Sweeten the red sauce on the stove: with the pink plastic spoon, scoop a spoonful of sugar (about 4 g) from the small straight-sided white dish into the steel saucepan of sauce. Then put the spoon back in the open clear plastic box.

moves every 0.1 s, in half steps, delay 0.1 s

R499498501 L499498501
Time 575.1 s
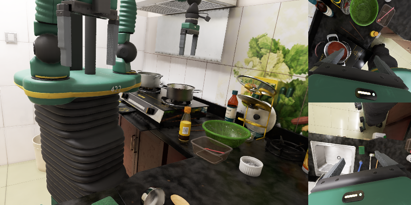C515 R462514376500600500562500578110e413436437 L542509535500600500438500421110e464433532

B500499502
B499497509
L497496500 B498494517
B498491525
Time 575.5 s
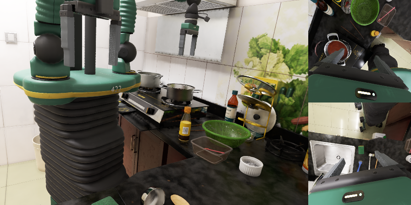C515 R464514377500600500560500580110e414436437 L541509537500600500440500420110e464433533

B498488534
R495498497 B497486542
B496483548
B496481555
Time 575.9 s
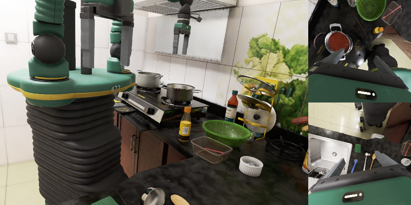C515 R473514379499600500551500586110e417436433 L532509547500600500449500414110e456433533

B496479561
B495477566
B495475571
B495474575
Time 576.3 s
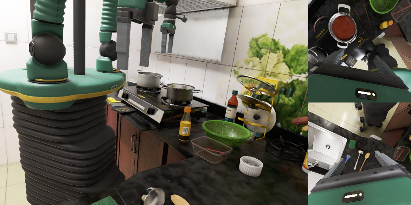C515 R489514385499600500533500594110e422436427 L514509561500600500467500406110e443433533

B495473577
B495473579
B495473580
B494472579
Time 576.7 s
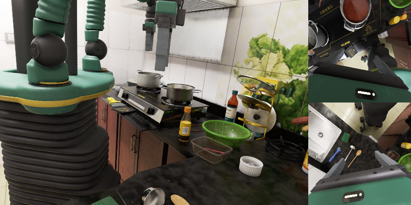C515 R506514396499600500510500600110e431436421 L488509573500600500491500400110e426433529

B494472578
B495473577
B496474574
B495476571
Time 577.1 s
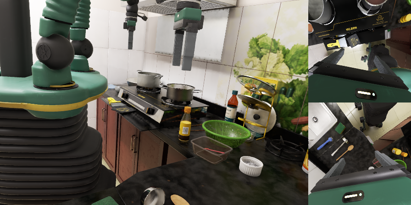C515 R520514410500600500485500599110e442436417 L459508578500600500515500401110e410433521

B495478566
B496479561
B496481555
B496483548
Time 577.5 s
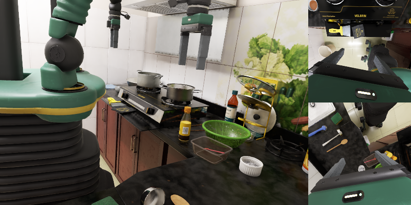C515 R529514425500600500466500594110e451436416 L436509578500600500534500406110e399433511

B497486541
B498488533
B498491525
B498494517
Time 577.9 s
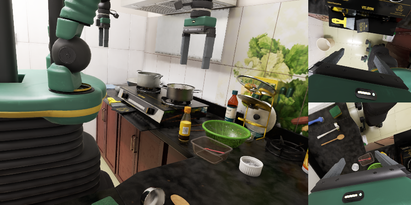C515 R533514434500600500455500589110e457436417 L423508575500600500545500411110e393433504

B499498508
hold
hold
hold
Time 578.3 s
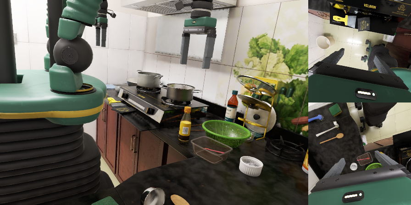C515 R533514436500600500453500588110e458436417 L420508574500600500547500412110e391433502

hold
hold
R499498499500500500460
R501504499501504501460
R507510499503512503460
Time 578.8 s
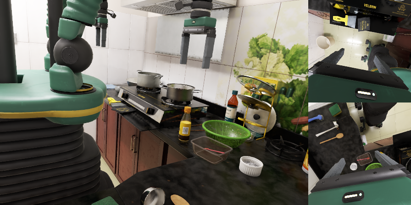C515 R533514437500600500453500588106e458436417 L420509574500600500547500412110e391433502

R516522500502522506460
R521532503504528510460
R525538504505534512460
R528540502505536509473
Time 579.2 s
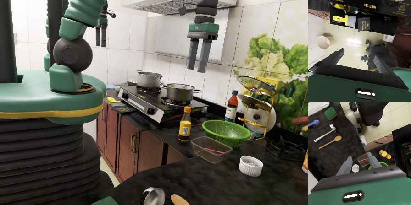C515 R536519437495600502466496594048e465438418 L420509574500600500547500412110e391433502

R527542503505536509500
R527540503506536510500
R527540503506536510500
R527540503505536509500
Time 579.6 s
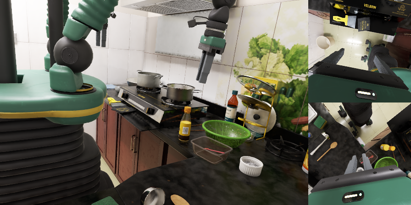C515 R542529438488599508493491599021e476443418 L420509574500600500547500412110e391433502

R527540503505536509500
R527538503505536509500
R528538505505536512500
R528540505505536512500
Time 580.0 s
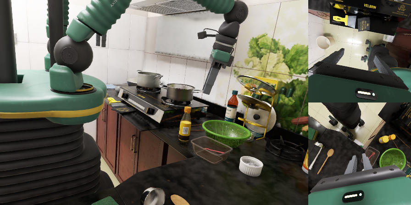C515 R548538439483597515521488597021e485449419 L420509574500600500547500412110e391433502

R528540505505536509500
R528540505505536509500
R527540506505536509500
R528540505506536510500
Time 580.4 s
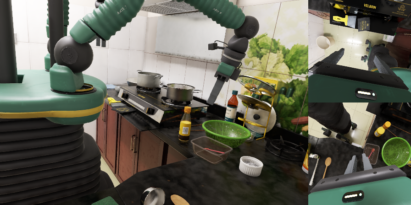C515 R555547440480595523547488587021e494457418 L420509574500600500547500412110e391433502

R529542506506536510500
R529544506505536509500
R529544506505536509500
R529546506505536509500
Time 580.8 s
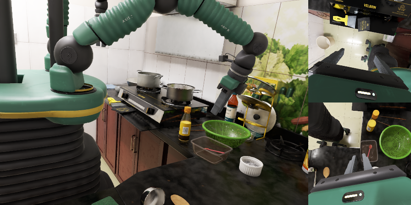C515 R561557442480592532570490571021e502466417 L420509574500600500547500412110e391433502

R528550507505536509500
R529554509506536510500
R529560509506536510500
R528566510504534510500
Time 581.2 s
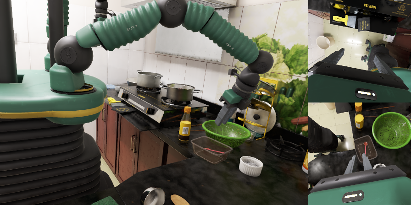C515 R568568444482589541587495550021e508476416 L420508574500600500547500412110e391433502

R523572511504530507500
R516572512504524504500
R508556509501514501500
R501534507
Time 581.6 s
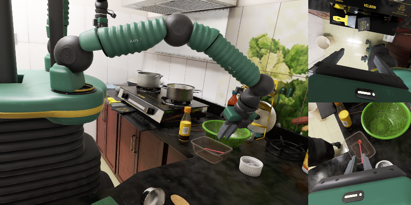C515 R573584446486587547596500529021e513488415 L420508574500600500547500412110e391433502

R497514505
hold
hold
hold
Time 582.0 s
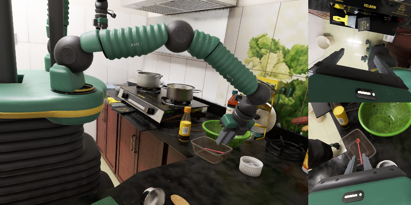C515 R574589447487587547596500527021e514491415 L420508574500600500547500412110e391433502

R499496499
hold
R497494500
R496492498
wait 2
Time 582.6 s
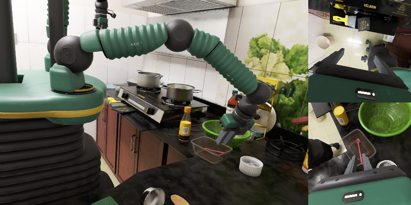C515 R573589447487587547596500527021e514491415 L420508574500600500547500412110e391433502

hold
R498506504501500501497
R497516508
R495526512
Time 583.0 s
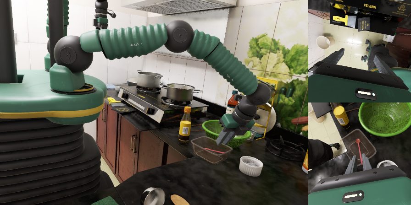C515 R573590447486587548596500527018e514492415 L420508574500600500547500412110e391433502

R495532515
R495536515
R495538515
R496534517
